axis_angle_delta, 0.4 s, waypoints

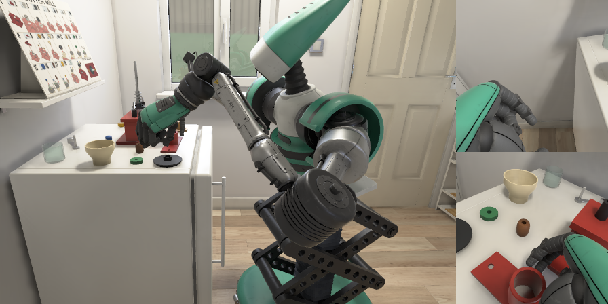R 449 -287 893, -3 42 -91, 100 9 1, 57, tips 15 11 124, 24 83 126, 6 83 125, -10 40 66, -21 39 60. L 519 98 991, 7 -42 -91, -99 -13 -1, 18, tips 15 -23 124, 15 -70 126, 7 -43 74, -10 -40 66, -22 -39 60. Base. Camera 539 794 1219, -25 -90 -35, -96 27 2

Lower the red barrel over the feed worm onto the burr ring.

right position: 0.0 0.0 0.0; gripper: 4.6; thumb: 0.0 0.5 0.0; index: 0.0 -0.5 0.0; middle: 0.0 -0.5 0.0; ring: 0.0 0.0 0.0; little: 0.0 0.0 0.0
left position: 0.0 0.0 0.0; gripper: 1.9; thumb: 0.0 0.0 0.0; index: 0.0 0.1 0.0; middle: 0.0 0.0 0.0; ring: 0.0 0.0 0.0; little: 0.0 0.0 0.0
base: 0.0 0.0 0.0
